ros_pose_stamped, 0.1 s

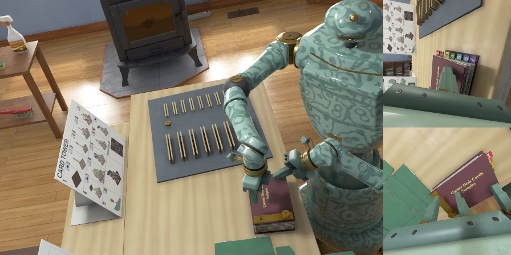R 602 -28 133, 2 0 -100, -94 -34 -1, 38. L 460 -50 73, 44 -67 -60, -33 50 -80, 0. Base. Camera 1254 543 1257, -46 -58 -67, -68 72 -16
right_pose: {position: {x: 0.6018, y: -0.0276, z: 0.1329}, orientation: {x: -0.817, y: 0.576, z: -0.007, w: 0.004}}
right_gripper: {position: 0.0378}
left_pose: {position: {x: 0.4595, y: -0.0503, z: 0.0726}, orientation: {x: -0.256, y: 0.857, z: -0.428, w: 0.129}}
left_gripper: {position: 0.0000}
base: {forward: 0.0000, left: 0.0000, turn_left: 0.000}

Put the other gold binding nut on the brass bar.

right_pose: {position: {x: 0.5827, y: -0.0790, z: 0.1436}, orientation: {x: -0.869, y: 0.495, z: -0.002, w: 0.003}}
left_pose: {position: {x: 0.4602, y: -0.0503, z: 0.0695}, orientation: {x: -0.257, y: 0.859, z: -0.424, w: 0.127}}
left_gripper: {position: 0.0002}
base: {forward: 0.0000, left: -0.0001, turn_left: 0.000}
